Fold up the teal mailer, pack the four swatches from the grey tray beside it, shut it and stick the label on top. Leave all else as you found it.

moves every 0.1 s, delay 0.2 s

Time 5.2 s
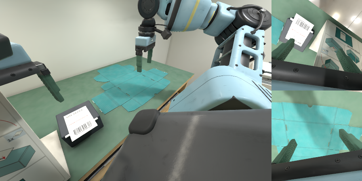C539 R510548355500600501453501411110e584509338 L445541278500600501453501412110e424503205 E438538

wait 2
R500501500 L500501500
Re501497501 Le499497500
Re501495502 Le499495499
Re501495502 Le498494499
Re501495503 Le498494499
R500501500e502493503 Le498492499
Re502491503 L500501500e498491499
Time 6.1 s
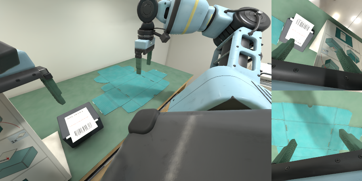C539 R510551355500600501453501411110e583510339 L444545278500600501453501412110e423504205 E438538

R500501500e501490503 Le498490499
Re501490504 Le498489499
R500501500e501489504 Le498488499
Re501488504 L500501500e499487499
Re501488504 Le499488499
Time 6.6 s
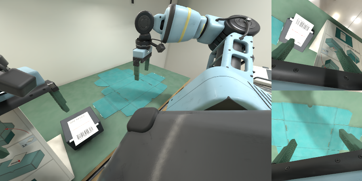C539 R507561356500600501453501411110e582515342 L442554279500600501453501412110e419508206 E438538

Re501488504 Le499488499
R500501500e501488504 Le500486499
R500501500e500488505 Le501486499
R501501500500500499500e500489505 Le502485499
Re500491505 Le503485499
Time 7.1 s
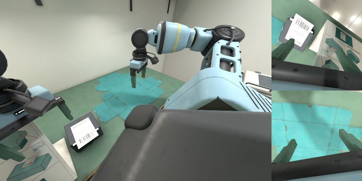C539 R503574358500600501454501411110e579521346 L438567281500600501453501412110e415514207 E438538

Re501494505 Le504486499
Re501496505 Le505487499
Re501498504 L500499500e505488499
R500500500e501501503 Le505490499
Re501505503 L500500499e505492499
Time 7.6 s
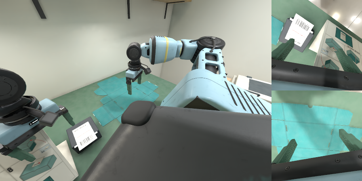C539 R497588362501600500454501411110e573531352 L432581285500600501453501412110e411520210 E438538

R500498500e501505502 Le505492499
Re501506502 L501498500e505493499
R500500499e501506501 Le503497500
Re502501500
hold
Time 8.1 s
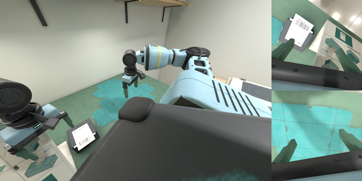C539 R492596365501600500454501411110e568541356 L426589288501600500453501412110e408524213 E438538

hold
hold
hold
B500499500
B499496500
B498492499
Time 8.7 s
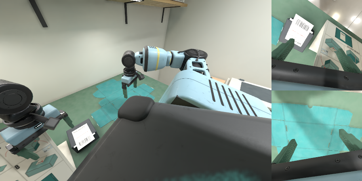C539 R491596365501600501454501411110e567542357 L426590288501600501453501412110e408524213 E438538

B497489499
B497485499
B496482498
B496479498
B495477498
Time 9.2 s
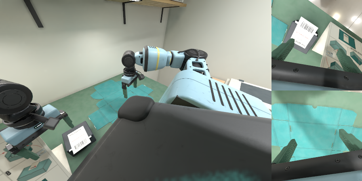C539 R491596365501600501454501411110e567542356 L426589288501600501453501412110e407524213 E438538

B494474498
B493471497
B493469497
B493467497
B493466497
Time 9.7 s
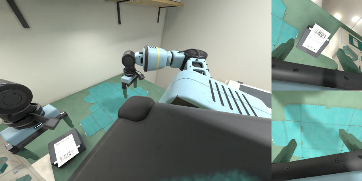C539 R491596365501600501454501411110e568542357 L426589288501600501453501412110e408524213 E438538

B492464497
B492463496
B491462496
B491461496
B491461497
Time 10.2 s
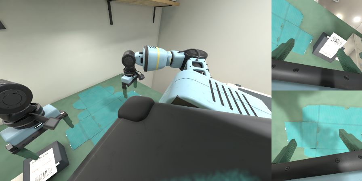C539 R491596365501600501454501411110e567542357 L426589288500600501453501412110e408524213 E438538

B492461497
B492461496
B492462496
B492463497
B492465497
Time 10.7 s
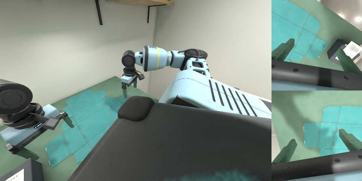C539 R491596365501600501454501411110e567542357 L426589288500600501453501412110e408524213 E438538

B492466497
B493468497
B493470497
L499500500 B494472497
B494475498
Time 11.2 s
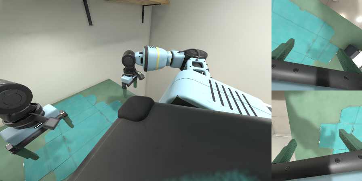C539 R491596365500600501454501411110e567542357 L425589288500600501453501412110e408524213 E438538

B495478498
B496481498
B497484498
B497487499
B498490500
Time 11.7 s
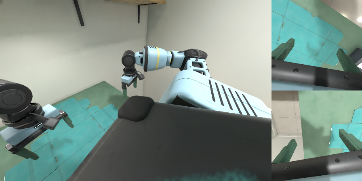C539 R491596365501600501454501411110e566543356 L425589288500600501453501412110e407524212 E438538

B499494500
B499497499
hold
hold
hold
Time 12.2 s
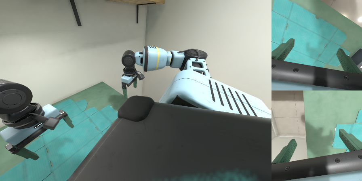C539 R491596365501600501454501411110e567543357 L425589288500600501453501412110e408524213 E438538

hold
E505501
E524503
E554507
E588512
E616516
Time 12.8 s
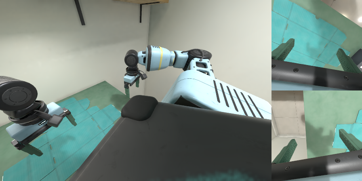C539 R498596365501600501449501414110e574542353 L429589292500600501449501414110e407524218 E441539

E633518
E635518
E623516
E597513
E562508
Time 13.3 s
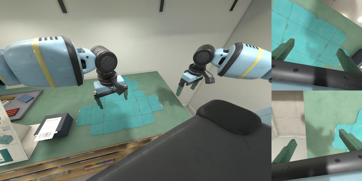C544 R571594345501600500411501455110e629541294 L474587320501600500411501455110e416522269 E473543

hold
hold
hold
hold
hold
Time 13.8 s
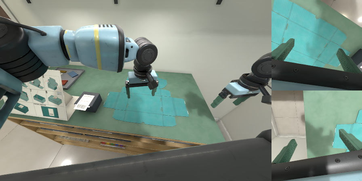C546 R607593313501600500401501488110e643540245 L506587323501600500401501489110e435521295 E493546

hold
R495500500503494506460 L489510500502509498460
R489500500506488511460 L477519500504519497460
R485498500509485514460 L470523499505524496460
R483498501510483516471 L472522499506526495468
R482499502510482516500 L476521497507527494500e461512494
R480501503511482516500 L479520495508526495500e464510492
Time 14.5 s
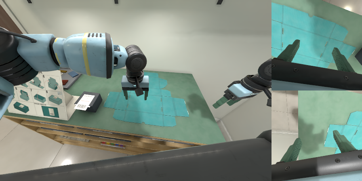C546 R603593313487599506404489473074e643530240 L499593323505600505401505512077e424525296 E493546

R477502504513481516500 L483517493509526495500e465510491
R475503504513481516500 L486515491510526495500e468512491
R472504506514482515500 L489513490511525495500e471511490
R469505510516482514500 L493511488511525495500e473509489
R463508513517482513500 L497510485512525495500
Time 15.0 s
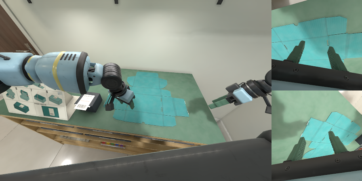C546 R591594314454587516426472438060e643530235 L488603321520597515420508559060e405531292 E493546

R459511516517483511500 L500510483513524496500
R454514520518484508500 L503509480513524497500
R452516524518485505500 L506509477514524497500
R451518527516488500500 L509510474515523498500
R452520529514491496500 L512512471516523499500
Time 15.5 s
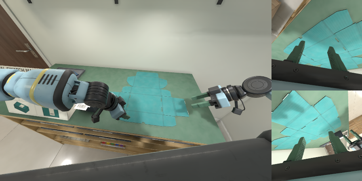C546 R570599322430568521457483411060e644545244 L486609312537590524456494589060e393537287 E493546

R454520530512493492500 L515514467517523500500
R457521531510495489500e472536544 L517516465517522501500e510522508
R457521532508496486500 L517519464516520503500e517525511
R458522533507497483500 L515519467515516503500e520527510
R459522533505498480500 L510511480509510502500e514517506
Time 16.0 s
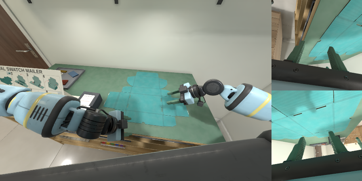C546 R547608336430567525473507404060e634570266 L492615298549582531493469595060e393547288 E493546

R461521533503499479500 Le505506502
R466520530502500479500
R473516525501501481500
R486508515500501488500
R497503505
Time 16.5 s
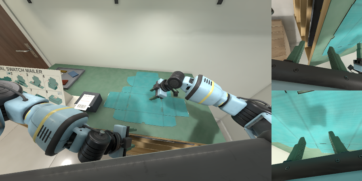C546 R523621355457586529485525404060e607580292 L497621286552578534513453588060e399554290 E493546

hold
hold
hold
hold
L499501500
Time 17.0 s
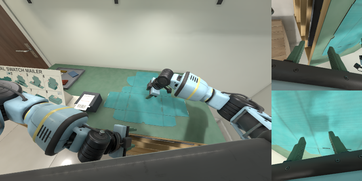C546 R519623359466590529487526404060e599579298 L497621287552578534513453588060e399554291 E493546

hold
hold
hold
R500511500
R500521500
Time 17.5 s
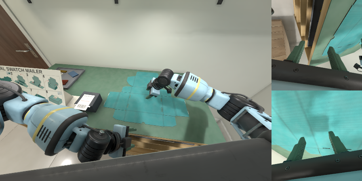C546 R520623359466590529487526404060e600579298 L497621287552578534513453588060e399554290 E493546

R500521499
R500513500
R500508500
R500508500
hold
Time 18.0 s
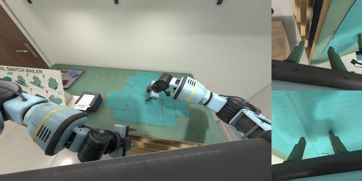C546 R519629360466589529486526404060e599582297 L497621287552578534513453588060e399554291 E493546

hold
R500506500
R500505499
R499505492
R497505483
R497505477
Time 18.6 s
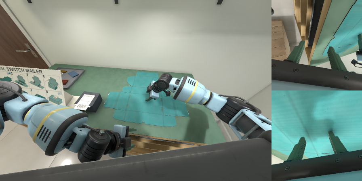C546 R520629359466590529486525404059e599582297 L497621287552578534513453588060e399554290 E493546

R497505476
R497505476
R497505477
R496505477
R496505477
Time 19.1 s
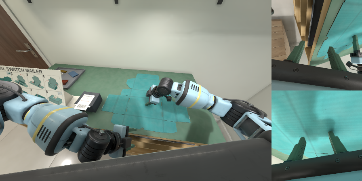C546 R518629348466589530486526405059e603583294 L497621286552578534513453588060e399554290 E493546

R497506476
R497505476
R497505476
R497505477
R499505485
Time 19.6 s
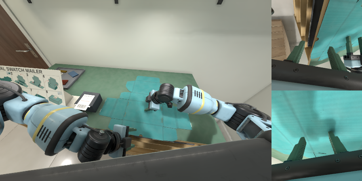C546 R516629337466589530486526405059e605585291 L497621287552578534513453588060e399554290 E493546

R500505493
hold
hold
hold
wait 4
L501500500e499506498
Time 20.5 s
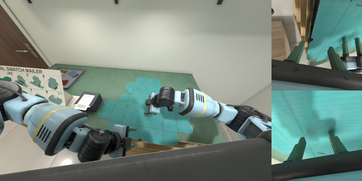C546 R516629333466589529486526404059e606586290 L497621287552578534513453588060e399554290 E493546

Le494518494
Le490526491
L500500500e490529489
Le491529488
Le493529487
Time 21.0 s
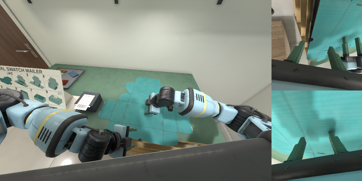C546 R516629333466589529486526404059e606586290 L497621287552578534513454588060e396561288 E493546

Le494530486
Le495527486
hold
L500500500
hold
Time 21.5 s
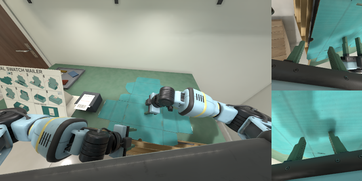C546 R516629333466589529486526404059e606586290 L497621287552578534513454588060e393576281 E493546

hold
R500507499 L501507500506501499500
R500509499 L501514501511502498500
L500517501513502498500
L500516501513501498500
L501516501513501497500
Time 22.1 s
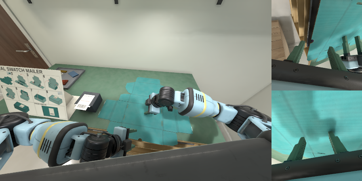C546 R516629333466589529486526404059e606586290 L497624287554574540513446583060e392581279 E493546

L501515503513502498500
L502511510508501499500
L503505519
L504500520
L503497516
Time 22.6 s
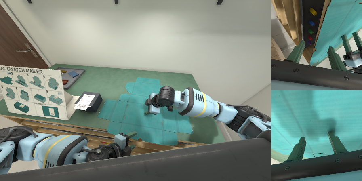C546 R516629333466589529486526404058e606586290 L498632289557563553513429569060e391590272 E493546

L501489510498500500500
L500481506497500500486
L500479505496500501500e501479514
L501480508495500501468
L501483509491500502500
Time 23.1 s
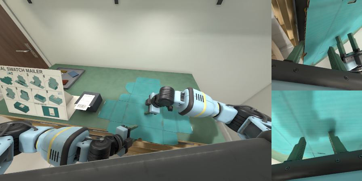C546 R516629333466589529486526404059e606586290 L499628296557564552513431571060e391585276 E493546

L501488509487500503460
L501493510484500503465
L501496510482500503472
L501497509481499503500
L501498508482499504493
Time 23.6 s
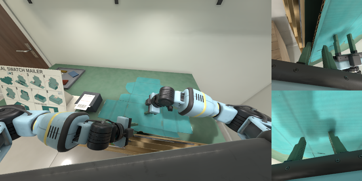C546 R516629333466589529486526404059e606586290 L500621298555575537516447583021e393572284 E493546

L501498511483500503500
L501500511484500503500
L501501513485500503500
L501502514485499503500
L501504516485499503500
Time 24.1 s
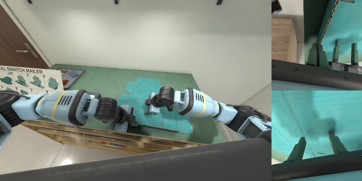C546 R516630333466589529486526404058e606586290 L501619303550586511518477596003e397561289 E493546

L501504516487499503500
L501505512493499502500
hold
hold
hold
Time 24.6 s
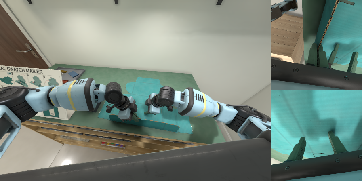C546 R516629333466589529486526404058e606586290 L502618308546588489519502598003e403561292 E493546

R506487498e507490501
R513466497e513480502
R517451498e517474501
R520453493499500501500
R526465483496501502500
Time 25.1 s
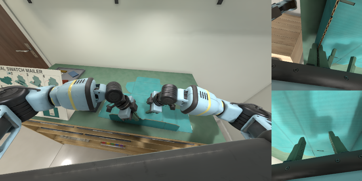C546 R518623332466590529486526404060e609582290 L502618309547588490518502598003e403560292 E493546

R533480473493501503500
R538492467491501504500
R539499464491501504500
R539502463491501504500
R538504464491501504500
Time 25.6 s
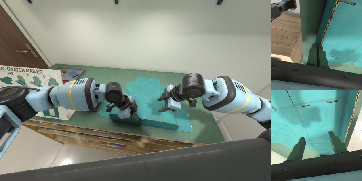C546 R534607321463590522484517403060e624571281 L502618309547588490518501598003e403561292 E493546

R533511468492501504500
R525521474493501503500
R514532485
R503536495498500500500
R499524500
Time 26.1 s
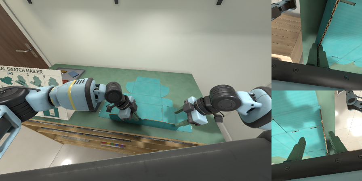C546 R550610304457590511482503402060e640558257 L502618309547588490518501598003e403561292 E493546

R500508500
hold
hold
R501500512501499500500
R503499522504499499500
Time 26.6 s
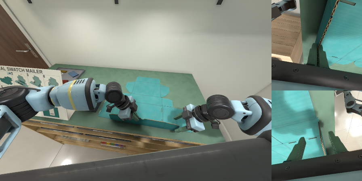C546 R552621301457590508482500402060e640560256 L502618309547588490518501598003e403561292 E493546

R502498525509498498500
R500496524513497497500
R496495523515496496500
R491496523515495495500
R485497521512494496500
